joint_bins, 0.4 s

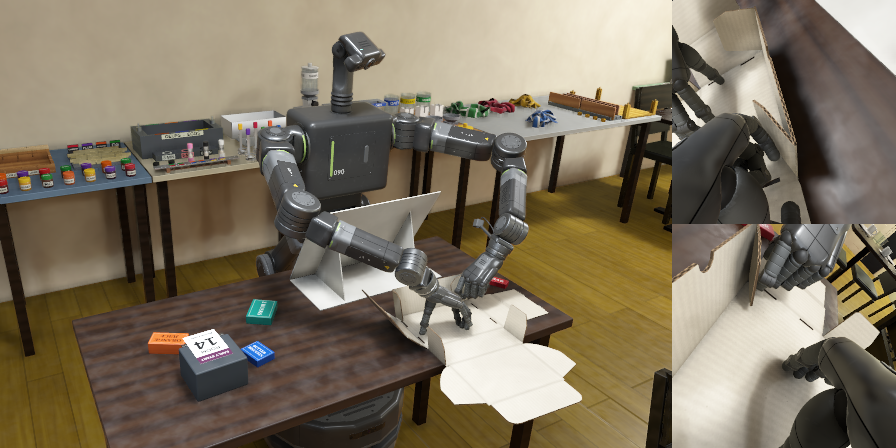R joints 81 17 -103 67 111 -37 -48, 537 24 14, 7 2 -100, 13 99 3, 95, tips 14 -12 123, 21 99 126, 4 98 124, -12 102 122, -28 101 104. L joints 87 46 -112 86 120 -48 -60, 453 191 17, -11 9 -99, -9 99 10, 27, tips 16 -18 106, 16 -76 108, 7 -44 74, -10 -40 66, -22 -39 60. Torso joints 269. Base. Camera 1576 -886 885, -80 45 -40, 48 88 3

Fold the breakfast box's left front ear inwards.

128 128 128 128 128 128 128 248 128 128 128 128 128 128 128 128 128 128 128 128 128 128 128 131 133 130 128 125 129 126 73 128 128 128 128 128 127 128 128 128 128 128 128 128 128 128 128 128 128 128
